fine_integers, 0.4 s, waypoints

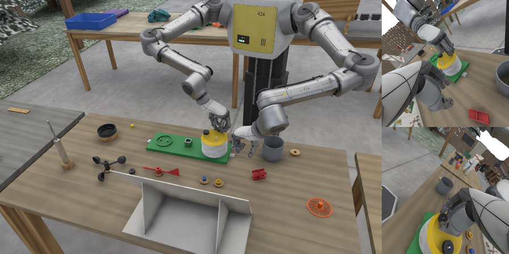R 535 51 123, 0 -2 -100, -19 98 -2, 17, tips 16 34 134, 26 68 135, 6 67 135, -11 47 60. L 626 217 131, -1 0 -100, 12 99 -1, 33, tips 15 -26 134, 26 -75 135, 7 -75 136, -11 -44 71. Base. Camera 1369 545 847, -64 -50 -59, -57 82 -7
53485,5132,12291,3006,-31249,261,1721,1588,3418,13390,2588,6847,13521,631,6671,13474,-1117,4653,6032,62631,21673,13140,-1832,-31273,82,3274,1451,-2605,13436,2596,-7508,13539,691,-7490,13551,-1062,-4353,7141,0,0,0

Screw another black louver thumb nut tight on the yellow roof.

53353,5310,12260,-9467,-29941,33,241,1579,4769,12907,2469,6037,13317,628,6062,13271,-1108,4641,6042,62690,21654,13105,-1829,-31269,88,3281,1458,-2567,13357,2598,-7525,13546,671,-7507,13548,-1061,-4353,7151,4,4,0
